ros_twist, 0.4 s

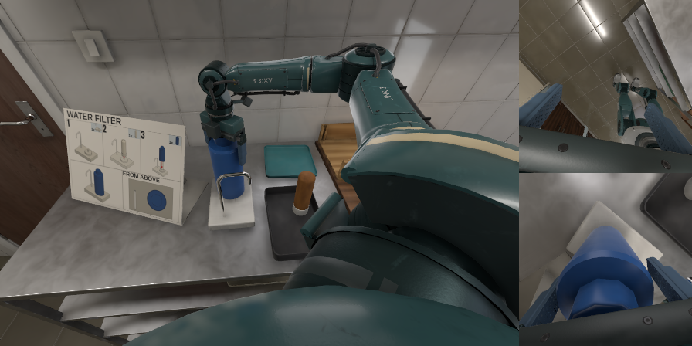R 477 -353 188, 0 -1 -100, -99 -14 0, 106. L 402 377 521, 0 0 -100, 0 -100 0, 110. Base. Head -48 43. Camera 85 -61 556, 49 -54 -68, -74 -67 0

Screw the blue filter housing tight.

right_twist: {linear: {x: 0.000, y: 0.000, z: 0.000}, angular: {x: 0.01, y: 0.00, z: 0.77}}
right_gripper: {position: 0.067}
left_twist: {linear: {x: 0.000, y: 0.000, z: 0.000}, angular: {x: 0.00, y: 0.00, z: 0.00}}
left_gripper: {position: 0.110}
cmd_vel: {linear: {x: 0.000, y: 0.000}, angular: {z: 0.000}}
head: {pan: 0.00, tilt: 0.00}
